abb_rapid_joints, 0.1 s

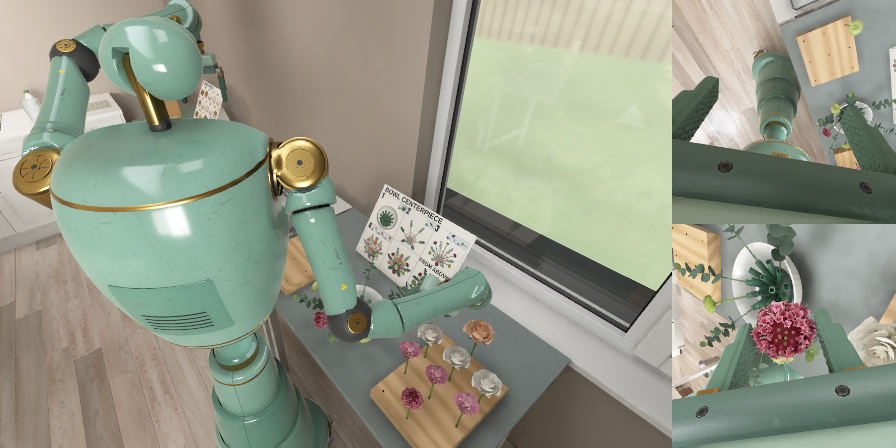R joints -39 9 74 93 122 -123 7, 28 -518 1060, 52 38 -77, -34 -73 -59, 53. L joints 123 11 -104 64 163 -121 93, 486 69 1493, 0 0 -100, 0 -100 0, 110. Torso joints 605. Base. Camera -597 -294 1816, 79 -1 -61, -4 -100 -3
T_ROB_R: MoveAbsJ [-38.6,9.4,73.9,92.8,121.6,-123.3,7.2], vmax, fine, tool0;
T_ROB_R: g_MoveTo 52.5;
T_ROB_L: MoveAbsJ [122.5,11.2,-103.5,64.2,163.0,-121.4,93.1], vmax, fine, tool0;
T_ROB_L: g_MoveTo 110.0;
Set_torso [604.8];
Set_base [0.0,0.0,0.0];

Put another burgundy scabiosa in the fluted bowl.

T_ROB_R: MoveAbsJ [-33.4,16.8,67.3,79.0,121.9,-125.8,6.6], vmax, fine, tool0;
T_ROB_R: g_MoveTo 42.6;
Set_base [0.0,-0.1,0.0];
